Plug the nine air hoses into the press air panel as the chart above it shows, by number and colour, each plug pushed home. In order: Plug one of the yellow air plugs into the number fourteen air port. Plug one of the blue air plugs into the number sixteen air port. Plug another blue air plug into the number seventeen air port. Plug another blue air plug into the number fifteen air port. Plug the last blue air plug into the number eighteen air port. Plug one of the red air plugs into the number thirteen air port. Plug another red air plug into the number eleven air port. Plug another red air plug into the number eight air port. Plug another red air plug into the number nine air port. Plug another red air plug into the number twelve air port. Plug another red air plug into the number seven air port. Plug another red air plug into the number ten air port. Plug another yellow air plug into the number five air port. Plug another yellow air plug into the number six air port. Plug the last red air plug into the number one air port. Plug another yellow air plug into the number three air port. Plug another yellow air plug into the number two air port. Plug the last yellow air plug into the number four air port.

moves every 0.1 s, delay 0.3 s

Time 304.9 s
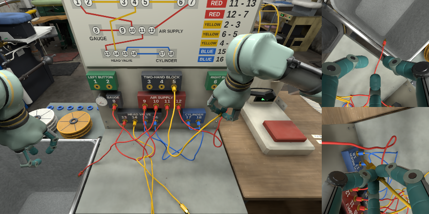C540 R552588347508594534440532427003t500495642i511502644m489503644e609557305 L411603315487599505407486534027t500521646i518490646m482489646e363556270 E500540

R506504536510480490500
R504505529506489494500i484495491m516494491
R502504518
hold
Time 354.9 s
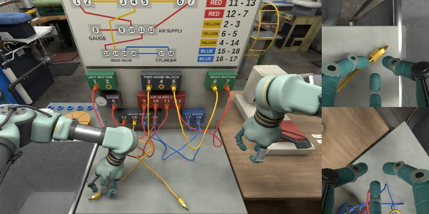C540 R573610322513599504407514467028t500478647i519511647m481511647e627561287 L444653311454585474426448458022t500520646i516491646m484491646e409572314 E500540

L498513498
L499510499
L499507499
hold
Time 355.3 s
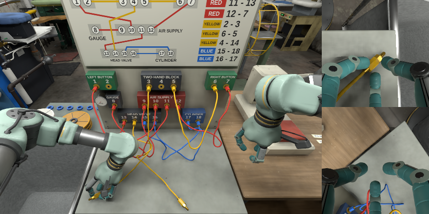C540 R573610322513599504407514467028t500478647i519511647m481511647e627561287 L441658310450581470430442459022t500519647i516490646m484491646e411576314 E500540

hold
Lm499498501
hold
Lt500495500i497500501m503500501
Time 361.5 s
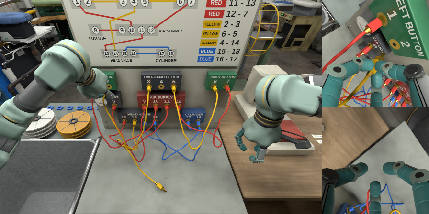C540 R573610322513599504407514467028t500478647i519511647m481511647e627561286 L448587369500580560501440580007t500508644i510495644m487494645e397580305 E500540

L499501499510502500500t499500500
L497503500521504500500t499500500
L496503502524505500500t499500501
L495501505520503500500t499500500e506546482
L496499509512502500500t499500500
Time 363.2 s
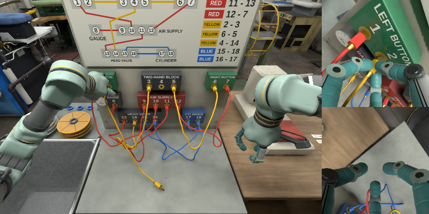C540 R573610322513599504407514467028t500478647i519511647m481511647e627561287 L447587378504563578504422563008t500508643i511493644m487493645e400595301 E500540

L499499500502499500500t499490494i468512474m537515467
L500498500505498500500t499489493i466513472m538515465
L500498500507498500500t499490494m538515466
L500498501509498500500t499491495m536512471
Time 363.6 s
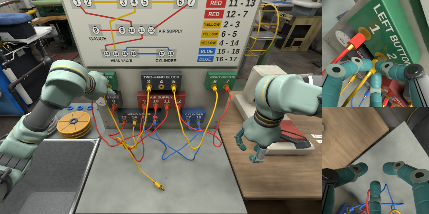C540 R573610322513599504407514467028t500478647i519511647m481511647e627561287 L447587378504563578504422563007t500508643i511493644m487494644e400595301 E500540

L499498503510498500500t499492496i467512474
L499497506509498500500t499493496
L499497509t499493496
L499497511t499493497
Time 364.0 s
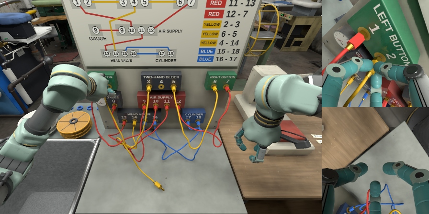C540 R573610322513599504407514467028t500478647i519511647m481511647e627561287 L447587378503558581503419558005t500506642i511493644m488494644e401597300 E500540

L498497513t500484488i471518476m531517476
L498497514
L498497513500500499500e505499504
L500499506t500491493i474515478m528510479
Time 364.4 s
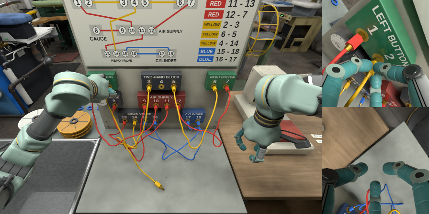C540 R573610323513599505407514467028t500478647i519511647m481511647e627562288 L447587379501553585503415553005t500504642i511492644m488493644e401600300 E500540

hold
L500498498500500500500t500510509i506496504m500494505
hold
Lt500508507m502495503
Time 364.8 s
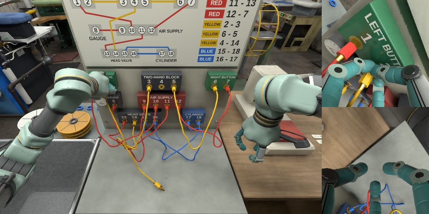C540 R573611322513599504407514467028t500478647i519511647m481511647e627562287 L447587382502553585502415553000t500499638i508496643m490500642e402599299 E500540

Lt500501503m506498501
Lm506499500
L499499500t500500502m507499500
Lt500497498i492505496m510502495
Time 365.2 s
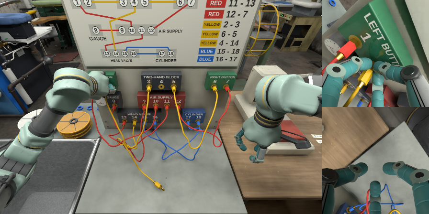C540 R573610322513599504407514467028t500478647i519511647m481511647e627561287 L447586382502553585502415553005t500505644i513492646m489498646e402599300 E500540

Lt500486491i479513487m524510484
Lt500477483i469518476m535517470
L498500500t500476482i469517474m537518467
hold
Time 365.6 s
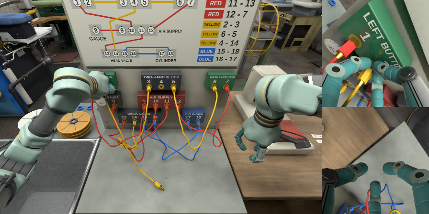C540 R573610322513599504407514467028t500478647i519511647m481511647e627561287 L447586382502553585502415553003t500504646i512493646m490498648e402599300 E500540

Lt500481487i474515479m533515473
L498501501t500487491i481510486m526511481
L497502502500499500500t500493495i489506492m518506488
Lt500500499i497501498m510502495
Lt500503500i502498500m505499498
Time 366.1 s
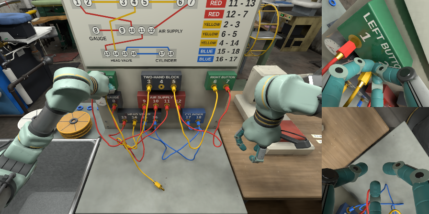C540 R573610322513599504407514467028t500478647i519511647m481511647e627561287 L447586382502553585503415553000t500500644i509495644m491499647e402599300 E500540

Li502498501m505498499
Lt500503502i502498503m502497501
Lt500503502
Li499500501
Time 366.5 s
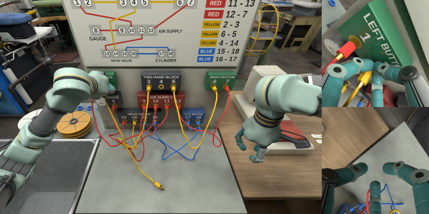C540 R573610322513599504407514467028t500478647i519511647m481511647e627561287 L447586382502552585502415552000t500503644i510494644m490498646e402599300 E500540

L498502501t500502501i497502500m504498501
L498502497t500501501i496503499
L498502493i496503500m505498500
L498502489t500500501i496503500m505498499
L499502485i496503500m506498499
L499501483t500497498i492504495m512500495
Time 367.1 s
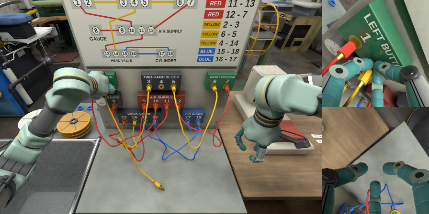C540 R573610323513599504407514467028t500478647i519511647m481511647e627562288 L446586382502552585502415552002t500505645i510494647m490498648e402599300 E500540

L498500483t500486491i478511484m526508483
Lt500475482i467518470m538514468
Lt500473481i466519468m539516465
Lt500478484i471517473m535513471
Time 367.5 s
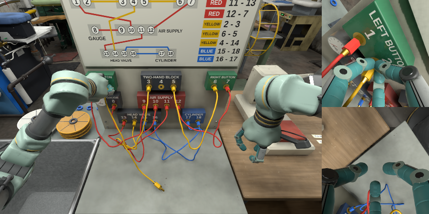C540 R573610322513599504407514467028t500478647i519511647m481511647e627561286 L446586378501552585502415552002t500506646i508496648m489501648e400600297 E500540

L501501498t500484490i479514482m528509480
Lt500491494i486510489m521504488
Lt500497497i495505495m512500494
L502502496t500502500i500501499m506496498
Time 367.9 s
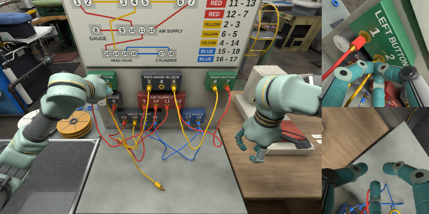C540 R573610322513599504407514467028t500478647i519511647m481511647e627561287 L446586377501552585502415552000t500503644i504495646m491502647e400600298 E500540

L503504491499501500500
L504506487498502500500m507496498
L504505491t500500499
L503504498m507496498
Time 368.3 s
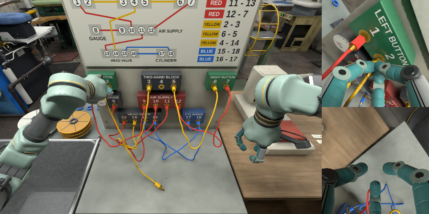C540 R573610322513599504407514467028t500478647i519511647m481511647e627561287 L446586376501552585502415552000t500506644i506495646m490501647e400600297 E500540

L501502506
L500501510e506500504
L500502513e507501504
L500502514i496503498e506502503
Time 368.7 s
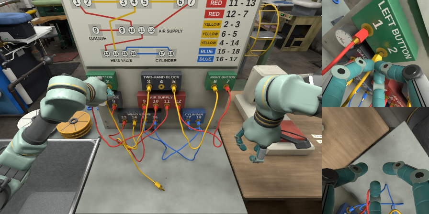C540 R573610322513599504407514467028t500478647i519511647m481511647e627561287 L447587374503553585503415553002t500507644i508495646m489501647e399601297 E500540

hold
Li496507498
Li494505498
hold
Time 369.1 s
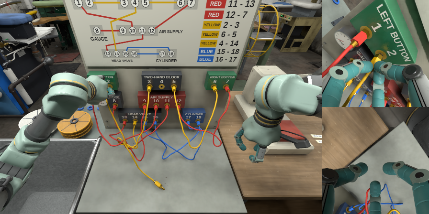C540 R573610323513599505407514467028t500478647i519511647m481511647e627562289 L447587377502554584503416554004t500506644i508490646m489500647e401600300 E500540

Li492503497
hold
hold
L501500499500500500500
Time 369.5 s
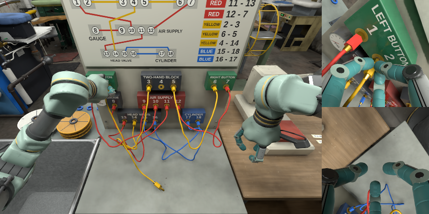C540 R573611322513599504407514467028t500478647i519511647m481511647e627562287 L447587378503554584503416554004t500507644i511495647m489501647e401600298 E500540

L500499500
L500499502501499500500i492502497
L500498504
L500498507502498500500
L500498509t500495498i487506493m514501494
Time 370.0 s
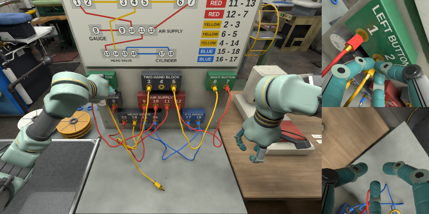C540 R573610322513599504407514467028t500478647i519511647m481511647e627561287 L447587379503553584503416553004t500507644i510496647m488500647e401600298 E500540

L499498511t500488493i477512485m524508485
L499499511t500488493i476512484m524509484
Lt500495497i483506491m518505490
Lt500503501i492501497m509500497
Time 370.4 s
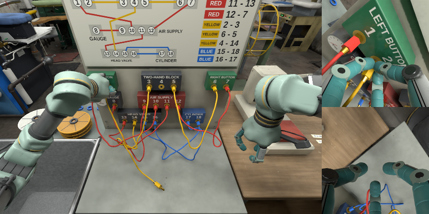C540 R573610322513599504407514467028t500478647i519511647m481511647e627562287 L447587381501552585502415552002t500505643i510497647m489498647e402601299 E500540

Lt500504501i494500498m506499498
Lt500503501
hold
Li495500498
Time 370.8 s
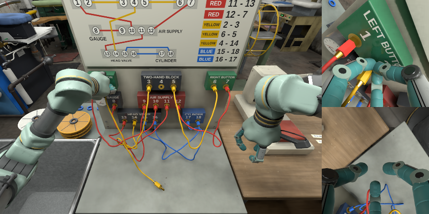C540 R573610323513599504407514467028t500478647i519511647m481511647e627562288 L447586383501552585502414552000t500505643i508497646m491498647e402600300 E500540

hold
Lt500502501
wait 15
Lt500502501
hold
hold
hold
hold
hold
hold
hold
hold
hold
hold
hold
Lm506500499
Lm506500498
hold
hold
hold
Lm506501498
Lt500501501
hold
hold
hold
hold
hold
hold
hold
Lm507501498
hold
hold
L500500497t500502501i496500498m505500498
L501498491t500509502i502496500m498496500
L501495484t500516502i508492500m490492500
L501493477t500517502i510491500m488490500
L500492471501500499500t500513502i508492500
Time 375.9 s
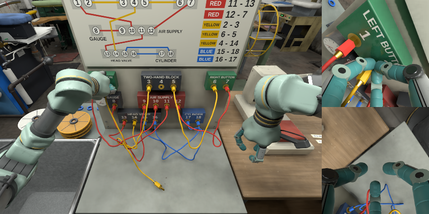C540 R573610323513599504407514467028t500478647i519511647m481511647e627562288 L447586383501552586502414552001t500507643i509497646m491498647e402600300 E500540

L499495470502499499500t500504501m495497500e496506493
L498498476i501499500m499499500e498508493
L499502486t500498500e501508495
L499505497t500498500m501500500e502506497
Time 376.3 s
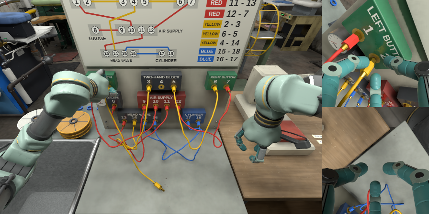C540 R573610322513599504407514467028t500478647i519511647m481511647e627561286 L448585376501552585502415552029t500524645i518489646m481489647e401600298 E500540

L500508505500499500500m501501500e502505498
L500508508e503505499
L500507508
Lt500499501i500501501
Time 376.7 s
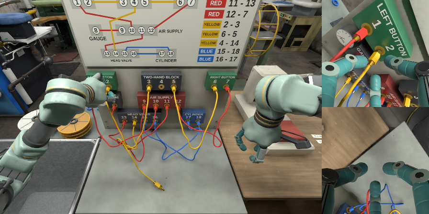C540 R573610322513599504407514467028t500478647i519511647m481511647e627561287 L447585372501551586501414551030t500523646i519488646m480488647e400602297 E500540

Lm501500500
hold
Lt500496500i496502500m504502500
Lt500495500i495503500m504503500
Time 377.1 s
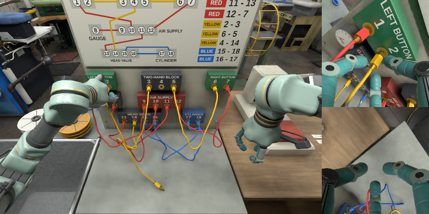C540 R573610322513599504407514467028t500478647i519511647m481511647e627561286 L447588374500551586500414551029t500523646i519489646m481489647e401603296 E500540

Lt500495500i495503500m505503500
Lt500495500i495503500m505503500
Lt500495500i494503500m505503500
Lt500495500i494503500m505503500
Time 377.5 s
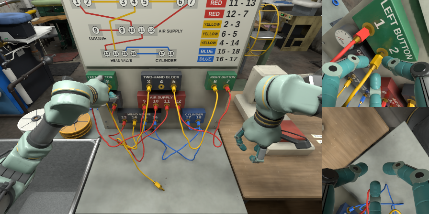C540 R573610322513599504407514467028t500478647i519511647m481511647e627561287 L448588374500551586500414551022t500519647i517491647m484490647e401603296 E500540

Lt500495500i496502499m505503500
Lt500495500i499501499m501500500
Lt500498499i497502498m503501498
Lt500494496i489506494m510506494
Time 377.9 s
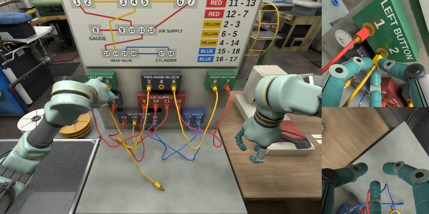C540 R573610322513599504407514467028t500478647i519511647m481511647e627561287 L447588374500551586500414551010t500512647i511493648m489494647e401603296 E500540

hold
Li490505495m509505495
Lt500496498
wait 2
L500499501
L500499503
L500499505
L499499506
L499499508
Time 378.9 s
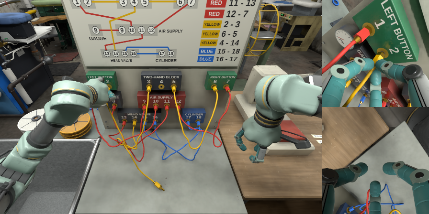C540 R573610322513599504407514467028t500478647i519511647m481511647e627561287 L447588374500551586500414551005t500509646i510495647m490495647e401603296 E500540

L499499509
L500499510
L500500510m509506496
hold
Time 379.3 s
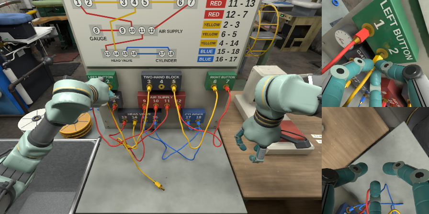C540 R573610323513599505407514467028t500478647i519511647m481511647e627562288 L448588376500551586501414551005t500508645i509494647m490494647e401603297 E500540

L499500509
hold
hold
L498499507498502499500
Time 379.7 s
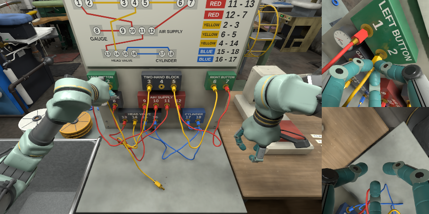C540 R573610323513599505407514467028t500478647i519511647m481511647e627562289 L448588377500551586501414551006t500507645i509492647m490493647e402603299 E500540

L497498505496504499500
L496497506495505499500
L497497508496504500500
L497496506496504500500
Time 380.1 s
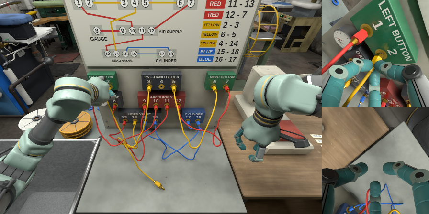C540 R573610323513599505407514467028t500478647i519511647m481511647e627562289 L448588377501552585501415552006t500507645i509492647m490492647e402603299 E500540

L497496505497503500500
hold
L498498504499501500500
L498498504
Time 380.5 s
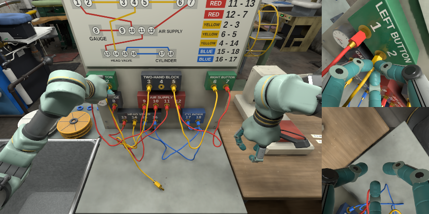C540 R573610323513599504407514467028t500478647i519511647m481511647e627562288 L447587377506556582503417556006t500507645i509492647m489493647e400599299 E500540

hold
hold
hold
R485498500499505499500 L500500499t500500499i493507496m508506495
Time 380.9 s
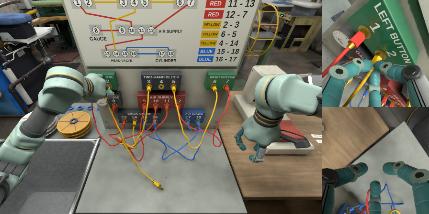C540 R573610323513599504407514467028t500478647i519511647m481511647e627562288 L447587377507558581504419558006t500507645i509492647m489492648e399598299 E500540

R468498500498511497500 L501501495t500506501i500503498m502502497
R444499501497519495500 L501501494t500512502i507499500m495498499
R427502501496525493500 Lt500513502i509496500m492496500
R416507501496530492500e418479565 L500498492i509496500
R412514500496531491500e408487561 L499496487i505497500
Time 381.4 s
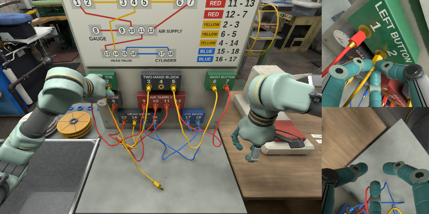C540 R568610323514599502405514472028t500478647i519511647m481511647e624560290 L447588377507558581504419558008t500510645i510493646m489494646e398598298 E500540

R412523500497531490500e405498552 L499491476499499499500i502499500e496497499
R415531500497530490500 L498488465496496497500
R420538500498528490500 L495487451490491492500
R426543500499526491500 L491489441484485487500e464446499
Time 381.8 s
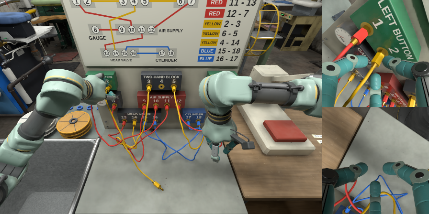C540 R544613322522597492403522500028t500478647i519511647m481511647e603553308 L447587374507558581504418558027t500521647i519489646m482490647e398598297 E500540

R432545501499524491500 L486495435477476482500e451418494
R437547501500522491500 L480503431471468480500e451408489
R440549501500521491500 L476514430467460478500e458415483
R442553500501520491500 L473525431464454479500e469436481
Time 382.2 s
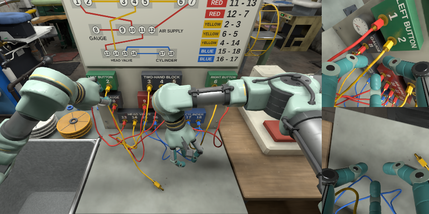C540 R520624323529594482410534528028t500478647i519511647m481511647e574555320 L446585360505565576492425565028t500521647i519489646m481489647e393592297 E500540

R446554500501518491500 L473536437463448481500
R453549500501515493500 L474546445463445486500
R465538500501511495500 L476551455466446490500
R480522500501507497500 L480549467471453495500
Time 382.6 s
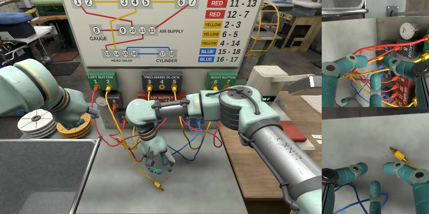C540 R501640323534590474423543547028t500478647i519511647m481511647e550565322 L439590339496586551450454573028t500521647i519489646m481489647e379566293 E500540

L485540477479464498500
L492525487487478500500
hold
hold
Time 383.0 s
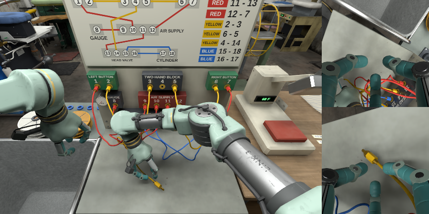C540 R491651324537588470432547556028t500478647i519511647m481511647e532575318 L431606325489598514412483545028t500521647i519489646m481489647e376559288 E500540

R501499499
R501499499
hold
hold
